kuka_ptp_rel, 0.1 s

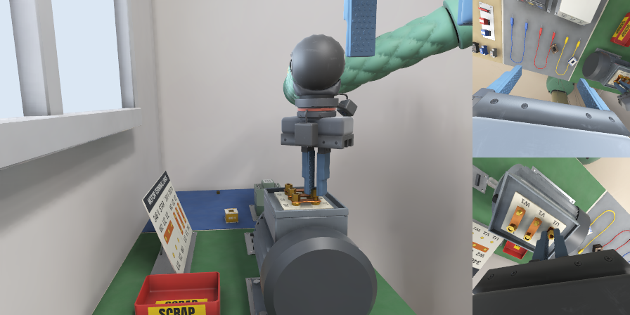R joints 65 31 -79 111 68 -95 -147, 667 -6 235, 0 0 -100, -69 72 0, 12. L joints 81 60 -76 110 88 -97 49, 734 350 432, 0 0 -100, 0 -100 0, 110. Torso joints 871. Base. Camera 861 558 389, -10 -98 -16, -99 11 -3

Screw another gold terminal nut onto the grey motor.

R: PTP_REL {A1 -0.29, A2 -0.07, A3 0.15, A4 -0.12, A5 -0.22, A6 -0.10, A7 1.88}
R: GRIP(0.0)
